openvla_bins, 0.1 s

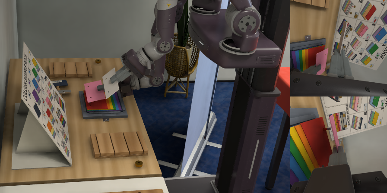R -176 -29 1914, -97 22 -9, -14 -84 -52, 1. L -109 -59 1737, -78 58 24, -61 -60 -52, 1. Base. Camera 996, 9 -87 -49

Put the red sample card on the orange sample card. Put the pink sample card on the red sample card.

127 130 129 129 128 126 0 128 128 128 128 128 128 0 128 128 128
